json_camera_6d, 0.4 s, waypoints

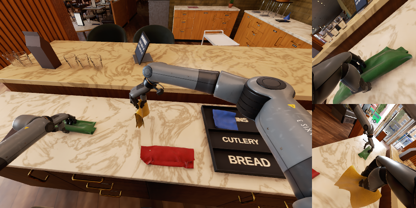R -89 11 651, -1 70 71, -100 2 -4, 0, tips 17 36 124, 24 51 125, 6 53 125, -13 48 121. L -506 134 733, 0 66 75, -9 74 -66, 42, tips 17 -18 124, 27 -82 124, 6 -71 124, -15 -71 121. Base. Head 6 46. Camera 644, 0 -70 -72
{"right": {"position": [-0.089, 0.011, 0.651], "rotation": [0.048, 0.712, -0.700, -0.999, 0.024, -0.043], "gripper": 0.000, "thumb": [0.017, 0.036, 0.124], "index": [0.024, 0.051, 0.125], "middle": [0.006, 0.053, 0.125], "ring": [-0.013, 0.048, 0.121]}, "left": {"position": [-0.506, 0.134, 0.733], "rotation": [0.996, 0.065, -0.057, -0.086, 0.745, -0.662], "gripper": 0.042, "thumb": [0.017, -0.018, 0.124], "index": [0.027, -0.082, 0.124], "middle": [0.006, -0.071, 0.124], "ring": [-0.015, -0.071, 0.121]}, "base": [0.000, 0.000, 0.000], "head": [0.098, 0.799]}

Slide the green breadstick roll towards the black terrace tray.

{"right": {"position": [-0.089, 0.011, 0.653], "rotation": [0.049, 0.713, -0.700, -0.999, 0.021, -0.048], "gripper": 0.000, "thumb": [0.021, 0.067, 0.110], "index": [0.022, 0.032, 0.116], "middle": [0.006, 0.042, 0.119], "ring": [-0.012, 0.048, 0.121]}, "left": {"position": [-0.506, 0.140, 0.736], "rotation": [0.996, 0.069, -0.053, -0.086, 0.731, -0.677], "gripper": 0.030, "thumb": [0.017, -0.023, 0.123], "index": [0.026, -0.074, 0.124], "middle": [0.006, -0.063, 0.124], "ring": [-0.013, -0.062, 0.121]}, "base": [0.000, 0.000, -0.001], "head": [0.095, 0.799]}
